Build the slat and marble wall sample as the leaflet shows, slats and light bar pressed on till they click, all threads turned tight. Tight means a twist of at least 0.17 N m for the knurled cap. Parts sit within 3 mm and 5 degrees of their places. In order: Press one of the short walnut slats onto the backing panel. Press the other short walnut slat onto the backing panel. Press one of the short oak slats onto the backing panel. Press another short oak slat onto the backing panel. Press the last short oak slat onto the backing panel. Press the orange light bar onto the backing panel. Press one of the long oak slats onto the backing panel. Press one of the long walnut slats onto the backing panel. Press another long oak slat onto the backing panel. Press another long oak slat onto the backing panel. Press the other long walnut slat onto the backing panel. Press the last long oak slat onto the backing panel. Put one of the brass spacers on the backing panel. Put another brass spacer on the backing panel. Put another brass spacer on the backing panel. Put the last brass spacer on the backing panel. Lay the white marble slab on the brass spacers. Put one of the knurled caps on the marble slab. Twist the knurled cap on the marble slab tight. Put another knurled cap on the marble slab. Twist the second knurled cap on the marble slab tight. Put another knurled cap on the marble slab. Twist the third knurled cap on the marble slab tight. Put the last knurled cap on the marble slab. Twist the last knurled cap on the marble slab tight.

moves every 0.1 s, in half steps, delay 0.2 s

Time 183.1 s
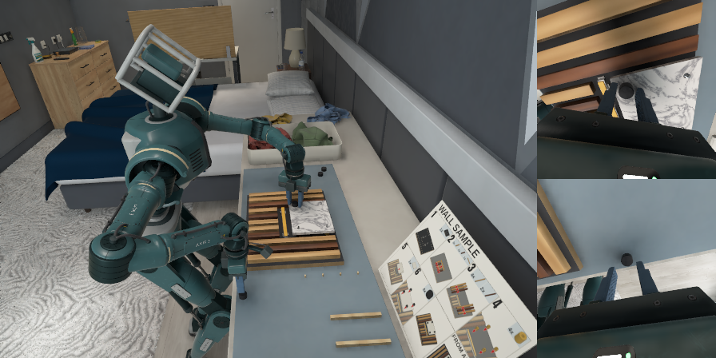C532 R471701426499600500503500400035e414626381 L517698519499600499595500467032e486650588

L500500500500472500500
hold
hold
hold
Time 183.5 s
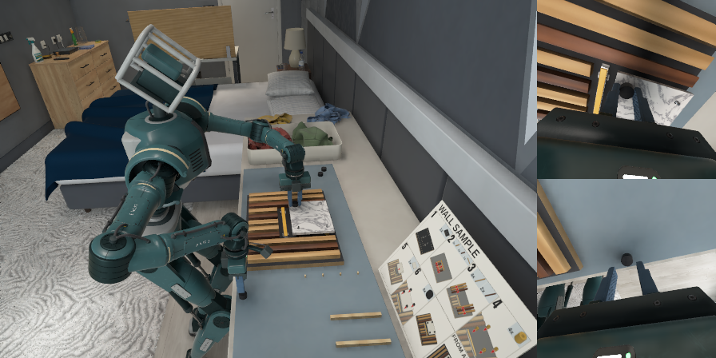C532 R471701426499600500503500400035e414626381 L517698519500600499599501510023e485652587

L500500500500550500500
L500500500500600500500
L500500500500618500500
L500500500500620500500
L502500501500622500500
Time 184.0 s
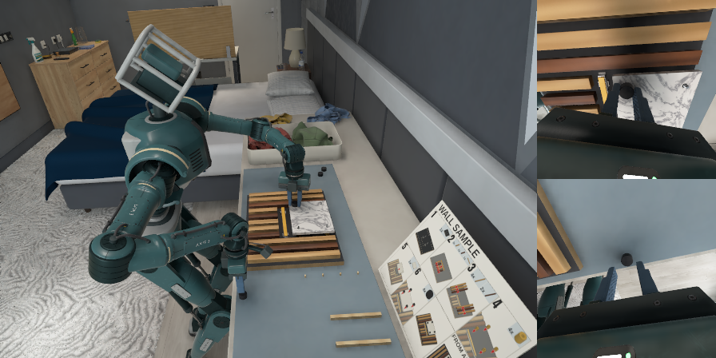C532 R471701426499600500503500400035e414626381 L516698519499600499594500465023e485650588

L503500500500620500500
L503500500501620498500
L503502500500620497500
L503502500498620499500
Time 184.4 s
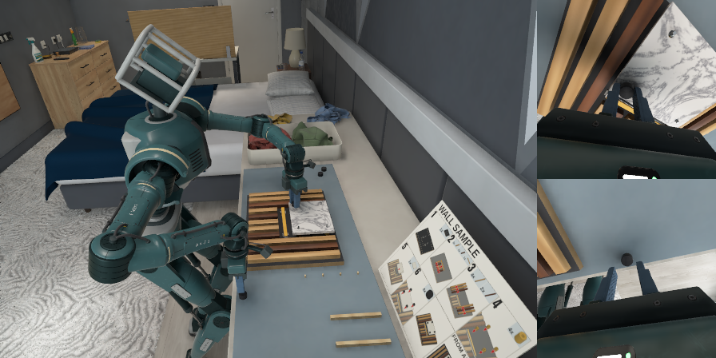C532 R470701426499600500503500400035e414626381 L516698519499600499531500405023e486647588

L503502500500620500500
L503502497500620500500
L503502497498620499500
L503502497498622499500
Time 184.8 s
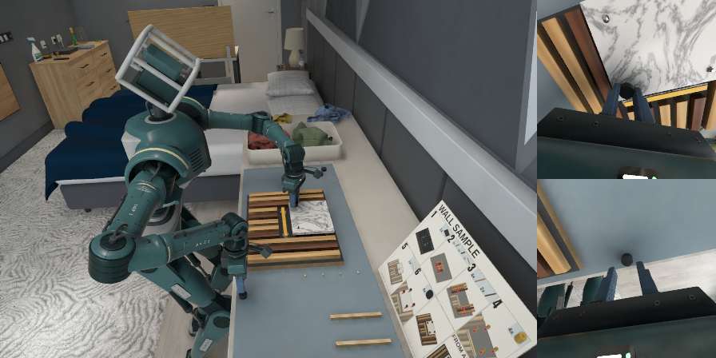C532 R471701426499600500503500400035e414626381 L516698519499600500446499416023e487644589

L503502497498622499500
L501502496500622500500
L501502496500620500500
L500502497499620502500
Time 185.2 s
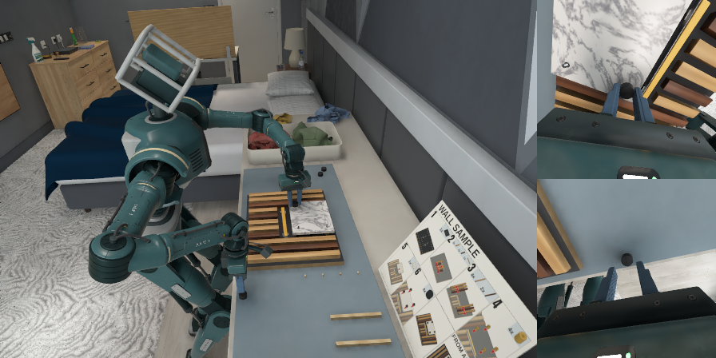C532 R471701427499600500503500400035e414626381 L517698519500600500401500489023e487641589

L500502497499622502500
L500502497499622502500
L500502497499620502500
L498502499500620500500
